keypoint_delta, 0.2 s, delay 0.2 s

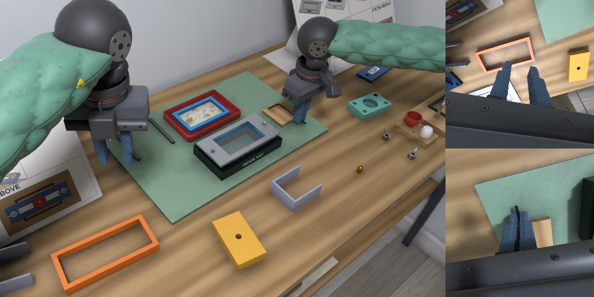R 223 634 762, 0 100 0, -78 0 -63, 3. L -138 469 448, 0 100 1, 100 0 6, 26. Base. Camera 667, 4 70 71, 100 -6 0

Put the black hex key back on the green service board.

R500504500496501497503501502 L500500500 B500500500
